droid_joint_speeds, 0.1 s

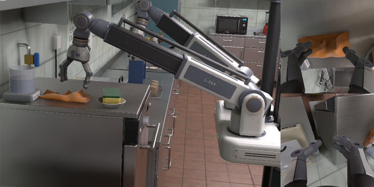R joints 17 121 149 25 -115 -90, 560 -226 1284, 17 34 -92, 6 93 36, 28, tips 0 -23 146, 12 22 147, -12 22 147. L joints 3 112 276 5 -104 -19, 731 189 1238, 15 -7 -99, -94 30 -17, 82, tips 0 51 146, 12 -49 147, -12 -49 147. Torso joints 704. Camera 293 1806 1632, 11 -96 -25, -99 -12 4

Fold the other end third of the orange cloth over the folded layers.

[0.00, 0.00, 0.000, 0.00, 0.00, 0.00, 0.78, 0.000, 0.000, 0.000, 0.000, 0.000, 0.000, 0.000, 0.000, 0.000, -0.04, -0.08, -0.024, -0.17, 0.13, 0.75, 0.34, 0.000, 0.000, 0.000, 0.000, 0.000, 0.000, 0.000, 0.000, 0.000, 0.000]
